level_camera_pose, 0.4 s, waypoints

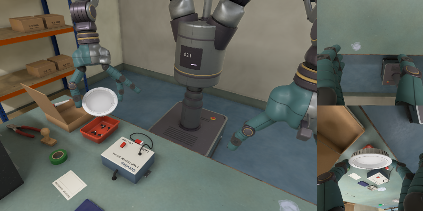R -252 443 738, 10 97 -23, 95 -3 31, 148, tips 0 -89 233, 37 164 206, 0 87 236, -37 169 202. L 341 412 373, 0 100 0, -85 0 53, 202, tips 0 120 232, 37 -117 235, 0 -117 235, -37 -117 235. Camera 1347, 1 54 84, 100 -2 0
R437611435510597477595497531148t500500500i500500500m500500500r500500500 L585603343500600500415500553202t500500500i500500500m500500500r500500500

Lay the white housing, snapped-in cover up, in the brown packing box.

R398614449503599487597500523134t500508501m500488501
